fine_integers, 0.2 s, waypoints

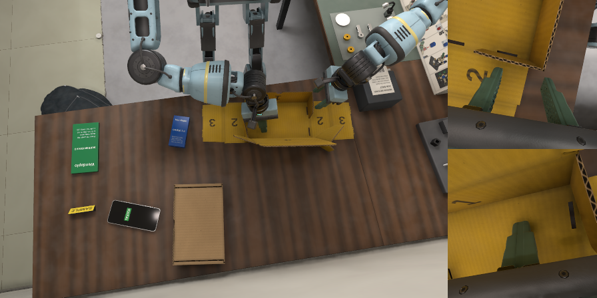R 477 62 17, 32 23 -92, -3 -97 -25, 0. L 392 256 50, -2 -25 -97, -100 5 0, 52. Base. Camera 810 -111 1008, -26 3 -96, 8 100 1
47661,6213,1716,-28593,1075,-4646,0,39162,25570,4970,20282,-21355,2565,5161,0,0,0

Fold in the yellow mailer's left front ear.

47558,6232,428,-28675,1093,-4500,0,40166,28011,7568,20381,-21040,2472,2961,1,3,0
